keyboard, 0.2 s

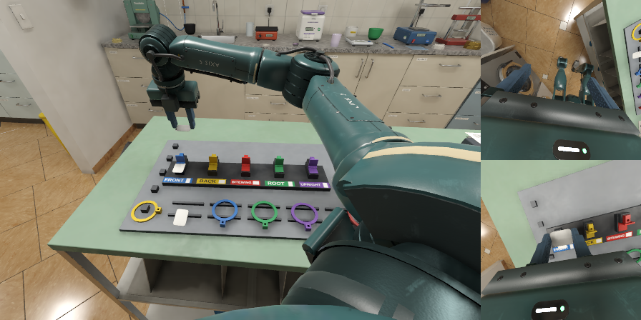R -158 300 515, 1 97 22, 100 1 -8, 40. L -378 179 18, 0 100 0, 73 0 68, 110. Base. Head -43 40. Camera 464, 0 64 77, 100 0 0

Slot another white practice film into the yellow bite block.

R> d38 r3 s30 k1 q1 x39
